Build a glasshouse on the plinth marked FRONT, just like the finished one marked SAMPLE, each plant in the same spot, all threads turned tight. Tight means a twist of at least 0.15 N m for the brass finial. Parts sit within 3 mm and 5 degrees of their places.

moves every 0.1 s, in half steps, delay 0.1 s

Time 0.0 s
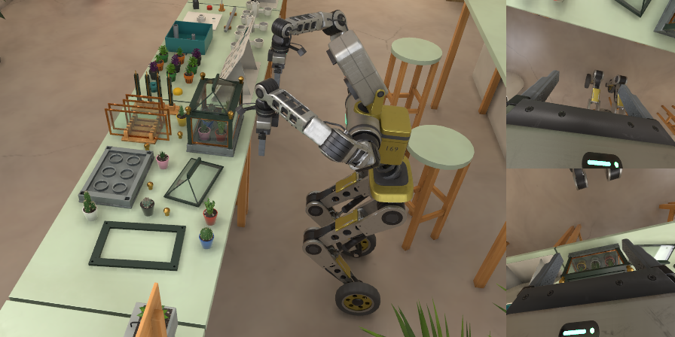C542 R536753668500600500484500401110e592711711 L519765581500600500516500599110e569725532

hold
R500496500 L500496500
R500486500e500486500 L500486500e500486500
R500474500e500472500 L500474500e500472500
R500464500e500462500 L500464500e500462500
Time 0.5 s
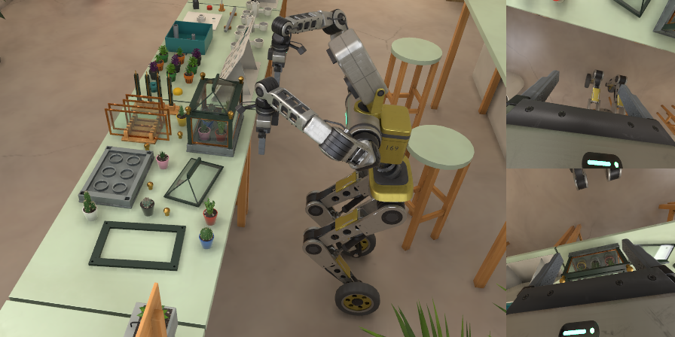C542 R536751668500600500484500401110e592710711 L519762581500600500516500599110e569724532

R500454500e501460498 L500454500e499458502
R500450500e499458497 L500450500e501456503
R500452500e499458497 L500452500e501456503
R500458500e500460500 L500458500e500458500
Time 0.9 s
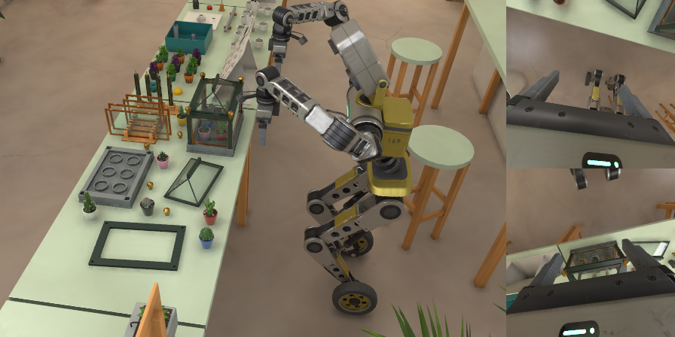C542 R536740668500600500484500401110e592702711 L519752581500600500516500599110e569715532

R500460500e500460500 L500460500e500460500
R500462500e500460500 L500464500e499462497
R500462500e500460500 L500462500e498460499
R500458500e500460500 L500458500e500458500
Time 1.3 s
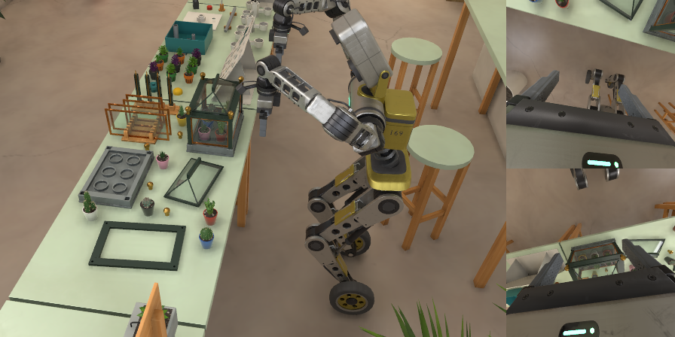C542 R536732668500600500484500401110e592693711 L519743581500600500516500599110e569706532

R500458500e500460500 L500458500e500458500
R500460500e500460500 L500460500e500460500
R500462500e500460500 L500462500e500460500
R500462500e500460500 L500462500e500460500
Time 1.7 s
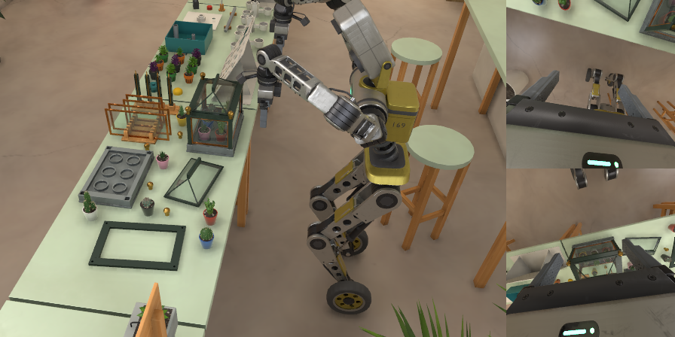C542 R536722668500600500484500401110e592684711 L519734581500600500516500599110e569697532

R500462500e500460500 L500462500e500460500
R500468500e501460503 L500466500e499464497
R500478500e500466504 L500478500e498470495
L500492500
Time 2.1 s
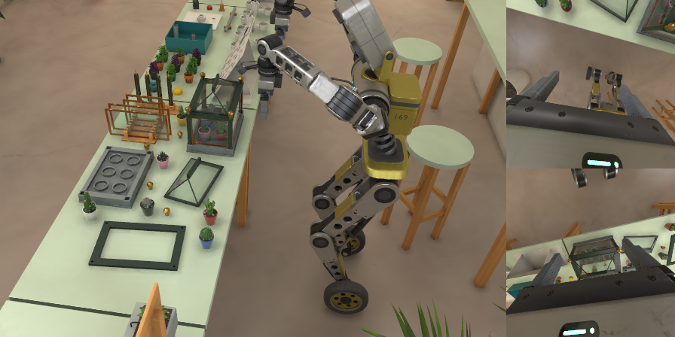C542 R536715668500600500484500401110e592675711 L519726581500600500516500599110e569689532

hold
hold
hold
hold
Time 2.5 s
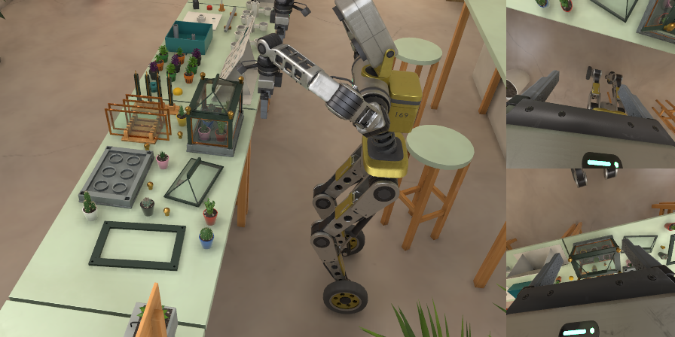C542 R536715668500600500484500401110e592673712 L519726581500600500516500599110e569687532

L498502492503500499500
L494508478505500498500
L488518456510500499500
L482526439514500499500
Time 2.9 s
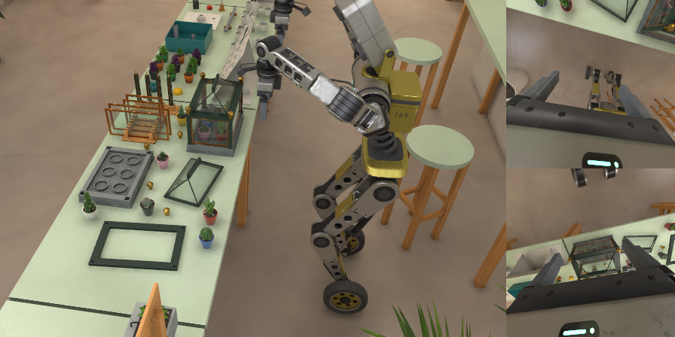C542 R536714668500600500484500401110e592673711 L518727578501600503516497599110e569688530

L478532425520500497500
L475536417521500496500
L476534420520500497500
L481528432517500498500
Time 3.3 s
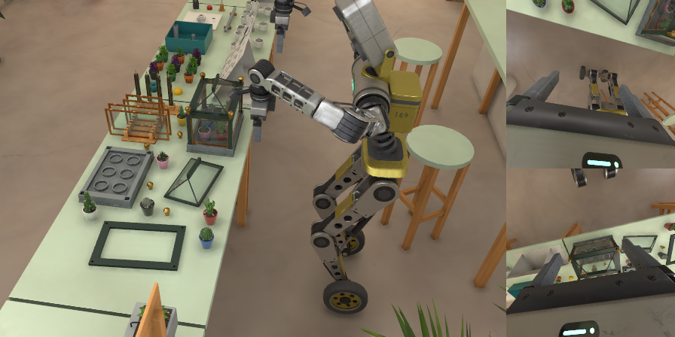C542 R536714668500600500484500401110e592673711 L513735562503598518515482597110e572698520

L487518454513500498500
L491512472
L495506488
L499500497500500500500
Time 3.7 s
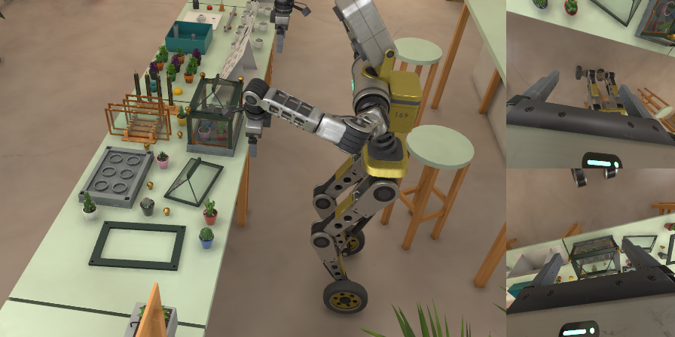C542 R536714668500600500484500401110e592673711 L510739552504597525515474595110e574704515

hold
hold
L500500500
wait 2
R496502495
R490508490499502497500e480510495
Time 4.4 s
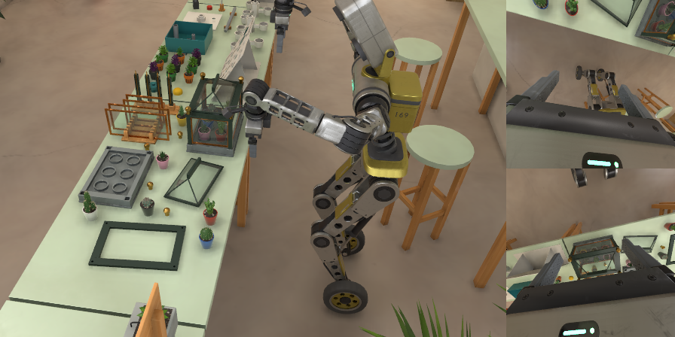C542 R536714668500600500484500401110e592673711 L510738552504597525515474595110e574705515

R482516483497506494500e466518495
R474524476495508493500e456526493
R469528469493510492500e446534490
R468536463492512489500e439544486
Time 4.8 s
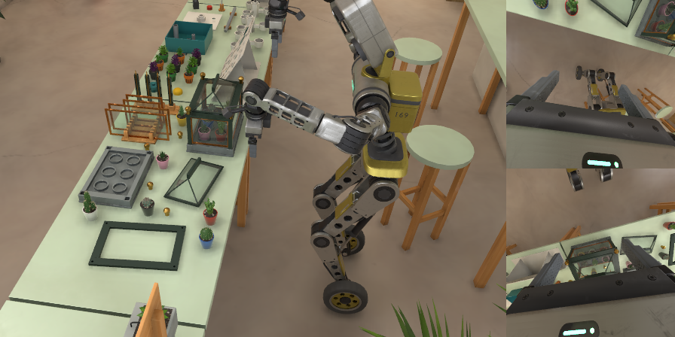C542 R532718663504600497480498402110e585676710 L510738552504597525515474595110e574705515

R465544460490514485500e434552483
R466550458487516481500e431562484
R467554456488518480500e434570483
R470560456488520477500e440576480
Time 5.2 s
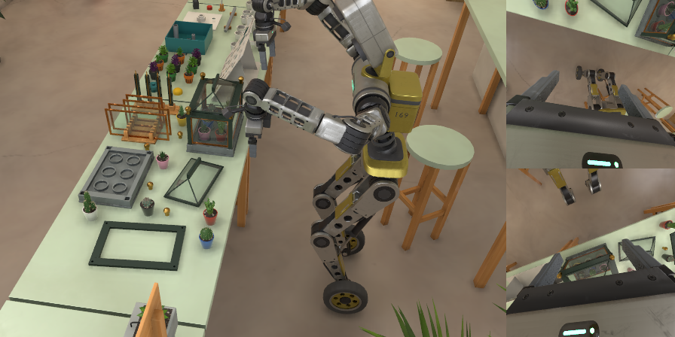C542 R524728654516598488468494405110e571688707 L510738552504597525515474595110e574705515

R475562458486522476500e445582483
R479564463487522474500e453584482
R484562468488522473500e461580480
R486560472490522474500e468572480
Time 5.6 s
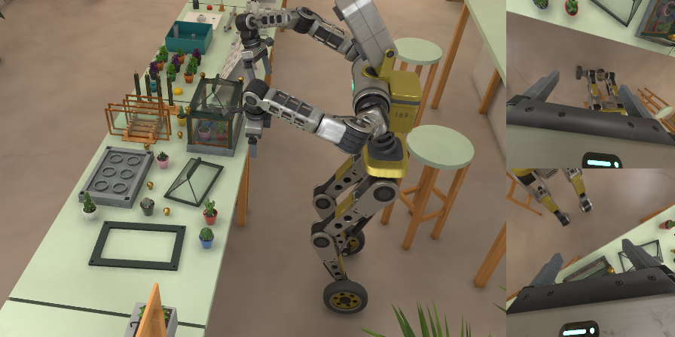C542 R519742646532592475452493413110e559705702 L510738552504597525515474595110e574705515

R490554476493520475500e478566483
R496546482494516478500e485558489
R499536486495512484500e491548492
R499524490497508489500
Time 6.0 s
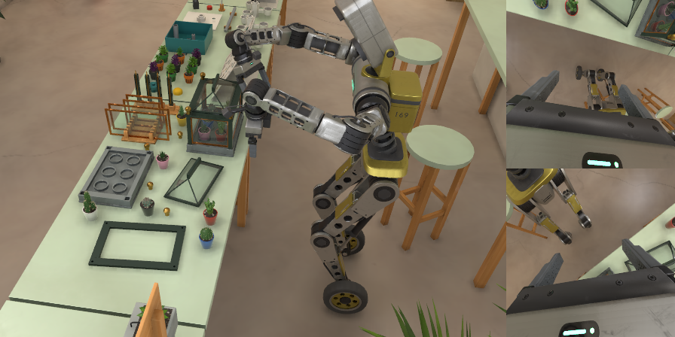C542 R517753641543583465439498421110e553720698 L510738552504597525515474595110e574704515

R500512496498504495500
R500504500
hold
hold
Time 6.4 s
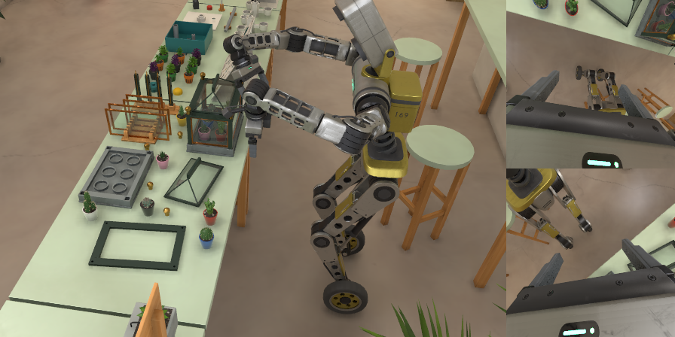C542 R517755640545581463437500422110e552724698 L510738552504597525515474595110e574705515

hold
B500500507
B500500522
R500500496 L501500498 B500500539
L502500497 B500500552
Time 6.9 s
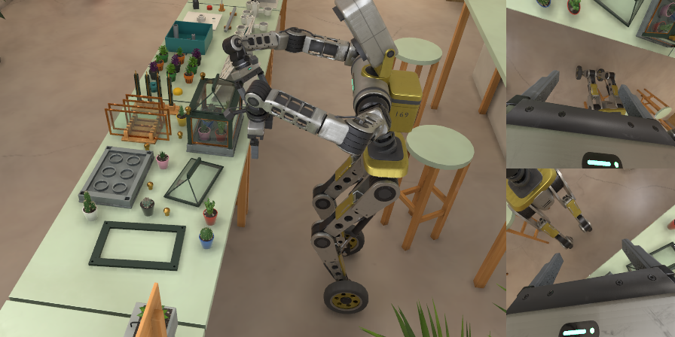C542 R517755637546581464439500421110e551724696 L513738549503597525513474596110e577704514

L502500497 B500500561
B500500566
B500500564
B500500556
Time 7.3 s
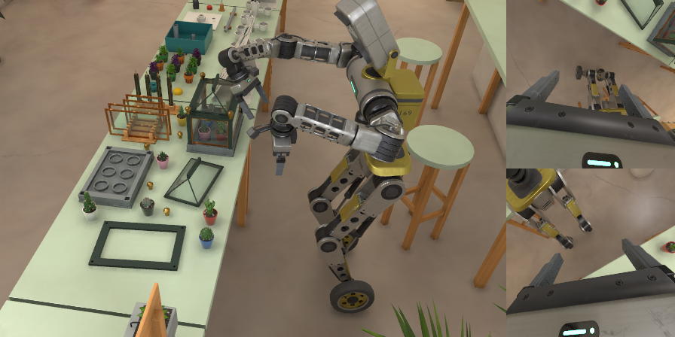C542 R517755616552581473454500411110e540724680 L529738529499597526495474597110e598705506

B500500544
B500500529
R499500502 L499500502 B501500513
R498500503 L496500503 B506500506
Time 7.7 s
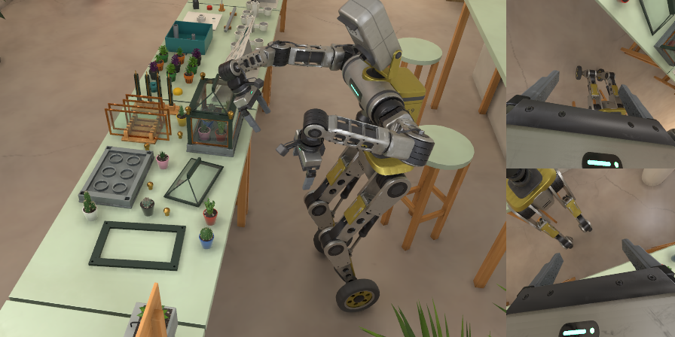C542 R520755601555581481467500406110e533724667 L543738516495597525482474595110e616705503

B515500509
B526500518
B536501526
R499502497 L499502497 B545502533
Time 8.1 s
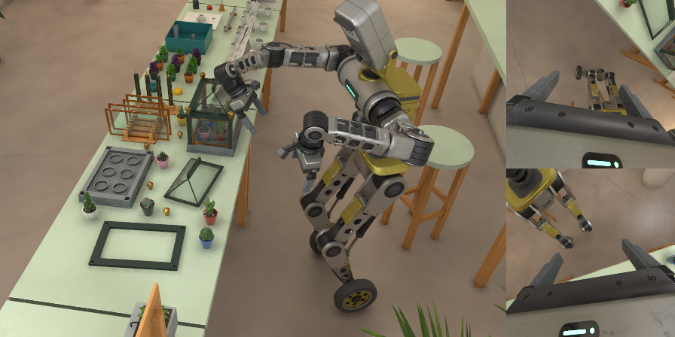C542 R515755597556581482470500405110e526724663 L541738513494597525479474594110e613704501

B553502538
B559502542
B563502545
R499500497 B565503548
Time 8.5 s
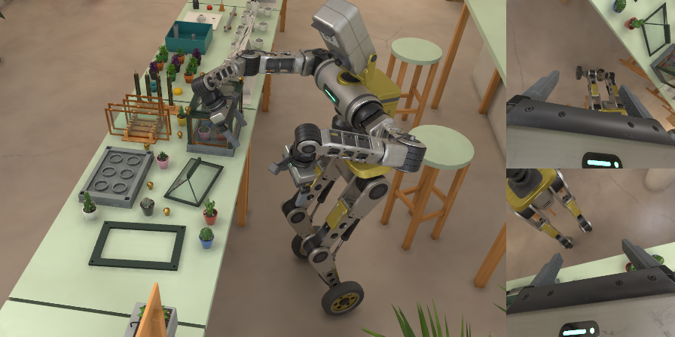C542 R497755578557581489481500402110e501724646 L533738498491597524468474591110e606705495

B566503548
B565503547
B562503545
B557503542
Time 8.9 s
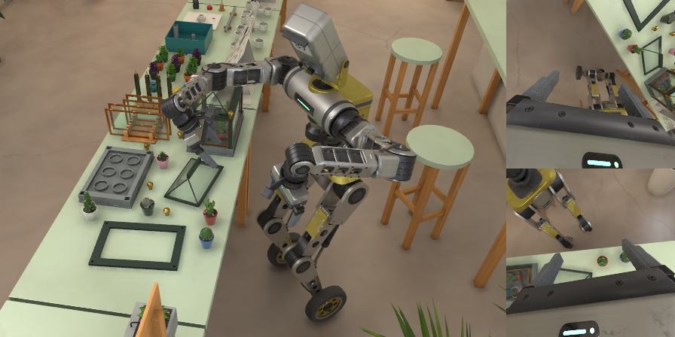C542 R478755552559581497496500400110e472724619 L524739478488597523456474586110e598705486

B551502537
B543501531
B534501525
R501498503 B524500518
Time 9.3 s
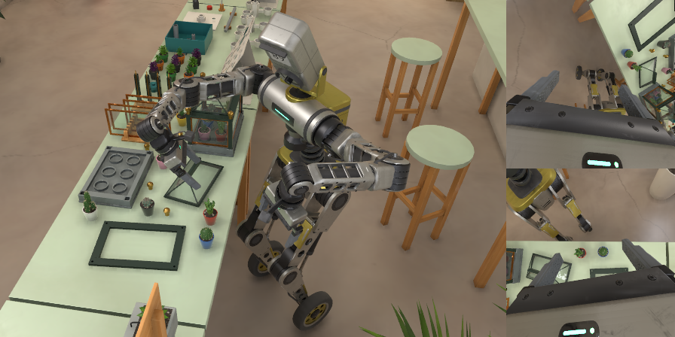C542 R465756529558581504507500400110e452724595 L520739461486597521446474580110e592705477

R501498503 L501498503 B514500510
hold
hold
hold
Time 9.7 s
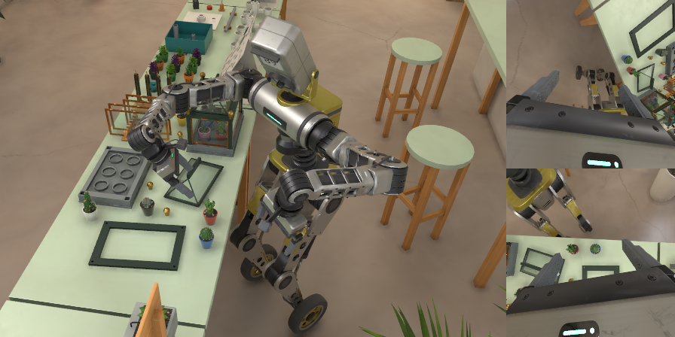C542 R462755522558581506511500401110e446724588 L519738456485597521443474578110e590704475

hold
hold
R494508506500504500470
R487518515500510500500
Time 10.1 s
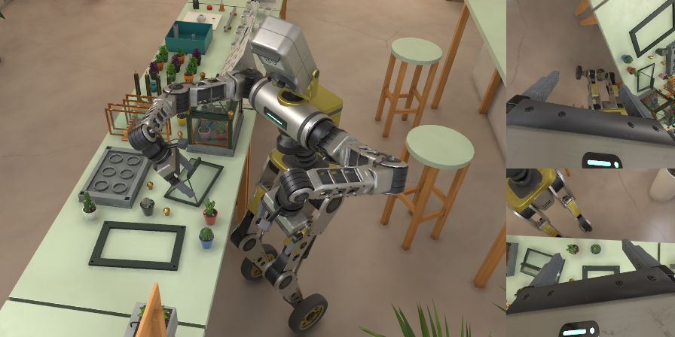C542 R462755522558581506511500401110e446724588 L519738456485597521443474578110e590704475

R473536528500520500500
R461552540500530500500
R450564552500536500500
R443570557500540500500
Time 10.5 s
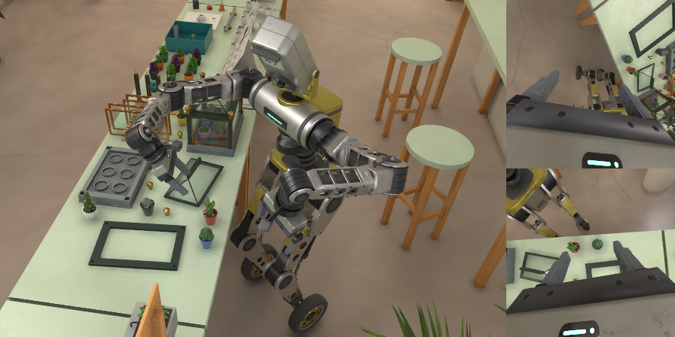C542 R456763528558581498496500400080e439729599 L519738456485597521443474578110e590704475

R437572559500542500500
R434572559500540500500
R433570558498540499500
R431570557500540500500
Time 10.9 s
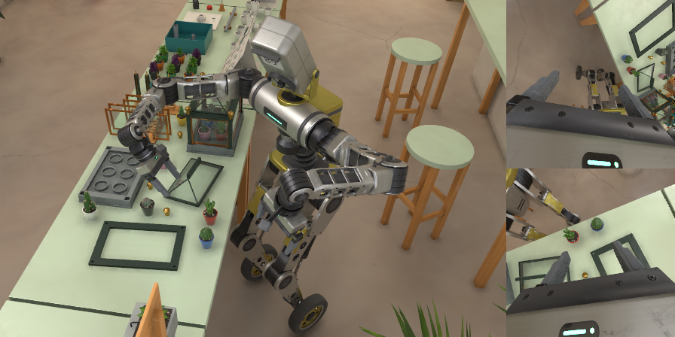C542 R443778541555581480466500406080e433737621 L519738456485597521443474578110e590704475

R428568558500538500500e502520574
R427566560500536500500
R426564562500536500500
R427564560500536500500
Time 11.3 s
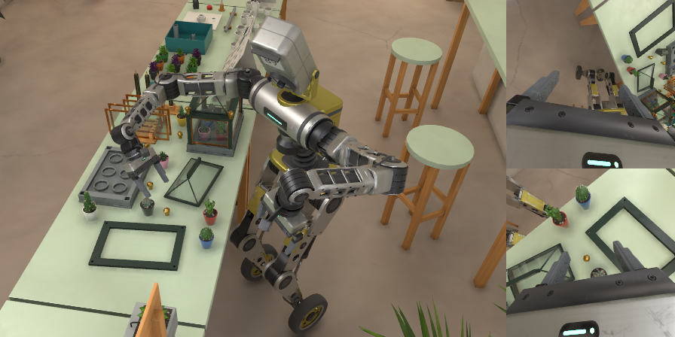C542 R427793554547581464440500420080e433743638 L519738456485597521443474578110e590705475

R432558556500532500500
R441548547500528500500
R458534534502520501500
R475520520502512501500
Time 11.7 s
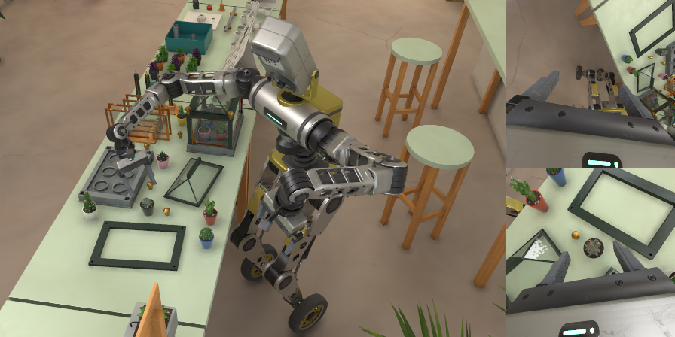C542 R413806566537581454422500437080e435747648 L519738456485597521443474578110e590705475

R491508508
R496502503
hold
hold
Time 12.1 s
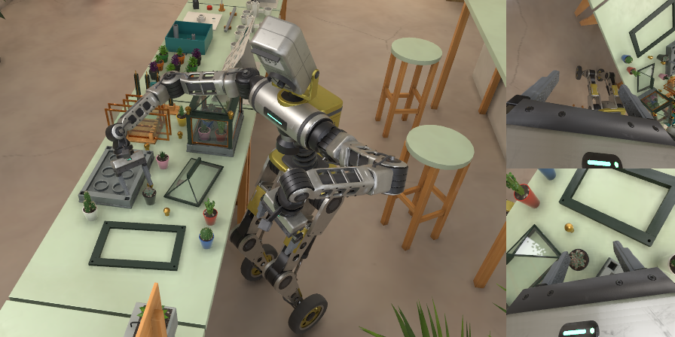C542 R409809569534581453419500441080e436748649 L519738456485597521443474578110e590705475

hold
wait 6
R501496503500496500500
R501490507500488500500
R500490516498474499500
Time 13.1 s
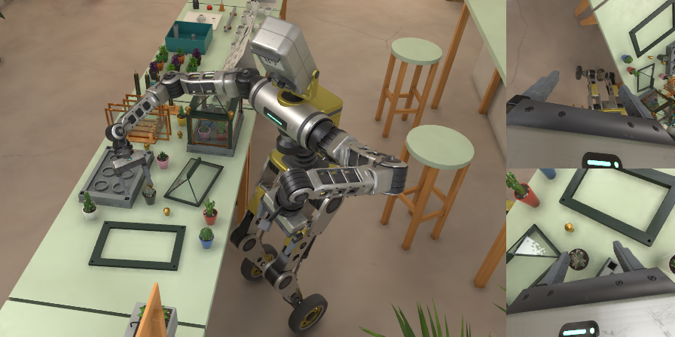C542 R410809569535581453420500440080e435748649 L519738456485597521443474578110e590705475

R499494527498458499500
R497502537500448500500
R495508541500446500500
R496512532500458500500
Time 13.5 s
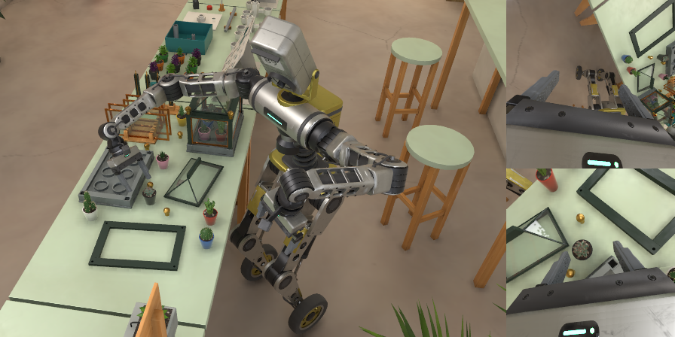C542 R409807575547581464440499420080e434748643 L519738456485597521443474578110e590705475

R495510520502474501500
R497504510502488501500
hold
hold
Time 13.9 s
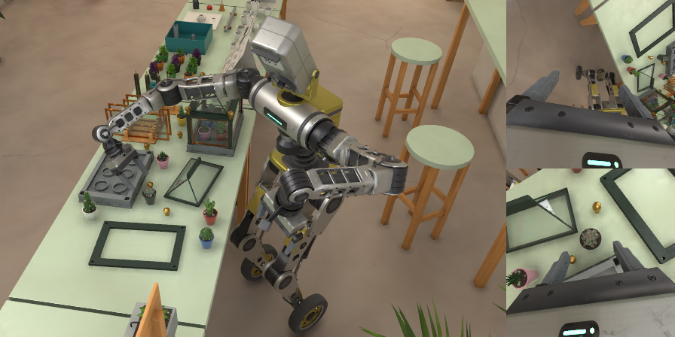C542 R408809580554581476459500409080e434749637 L519738456485597521443474578110e590705475

hold
hold
R505510498
R512520495
R524538490
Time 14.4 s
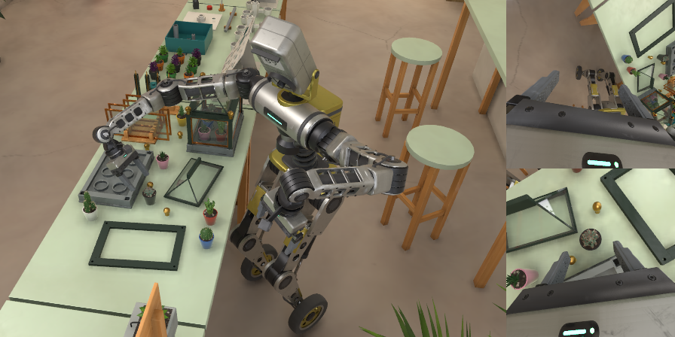C542 R409810579553581476459500409080e434749637 L519738456485597521443474578110e590705475

R534552485
R537556484e504518500
R531550485
R522534489
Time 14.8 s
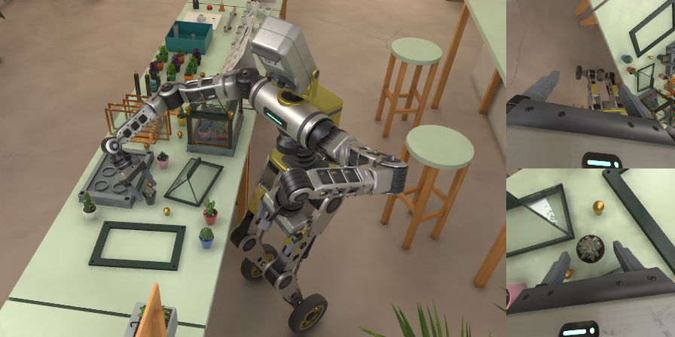C542 R416821576553581476459500409080e435753638 L519738456485597521443474578110e590704475

R512518495
R505506498
hold
hold
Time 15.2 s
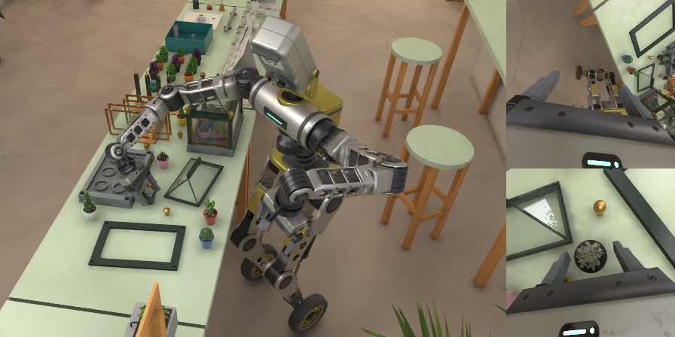C542 R418825575553581476459500409080e435755638 L519738456485597521443474578110e590704475

R500500500500500500460
R500500500500500500460
R500500500500500500460
R500500500500500500490
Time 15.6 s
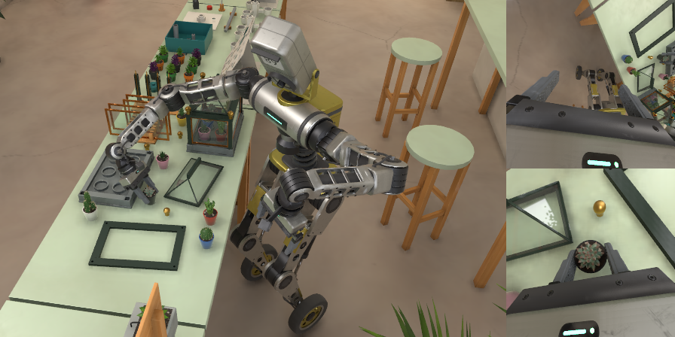C542 R418825575553581476459500409051e435755638 L519738456485597521443474578110e590704475

R500500500500500500490
R500500500500500500490
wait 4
R500492500
R499482502
R494466506500506500500
R486454513500514500500
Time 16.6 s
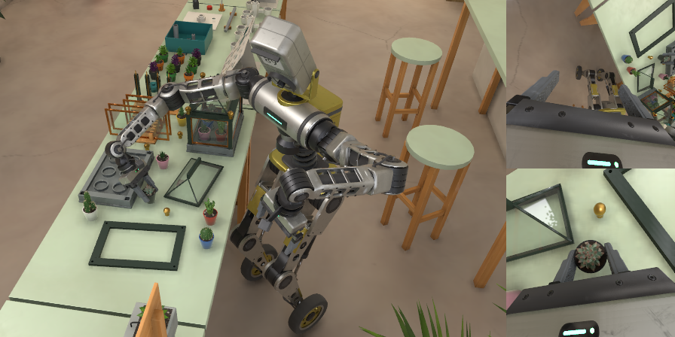C542 R418822575553581476459500409050e435754638 L519738456485597521443474578110e590704475

R475446525498530499500
R460446539498544499500
R443458557500556500500
R431468569500564500500
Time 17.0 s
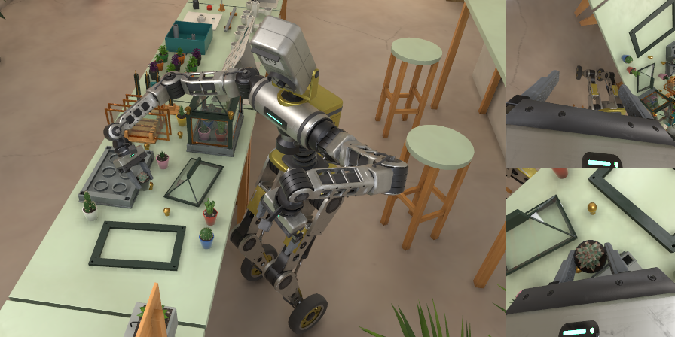C542 R411811582545581462436500423050e436749650 L519738456485597521443474578110e590704475

R424482579500568500500
R422492582500566500500
R420496586500562500500
R420498588500560500500
